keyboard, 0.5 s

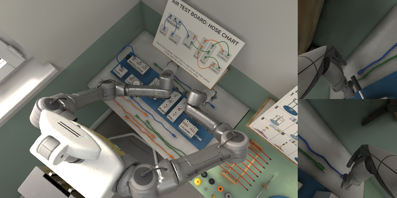R 275 1253 387, 23 95 -22, 68 1 73, 11, tips 17 32 122, 18 70 123, 7 47 80, -11 43 71. L 39 1220 578, -27 91 30, -58 10 -81, 33, tips 14 -17 124, 16 -85 126, 7 -47 80, -11 -44 72. Base. Camera 2036, -7 95 31, 100 7 0

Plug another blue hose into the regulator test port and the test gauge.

R> d32 f28 s21 k6 l7 x1 L> d40 f47 w18 k1 e6 j7 x1
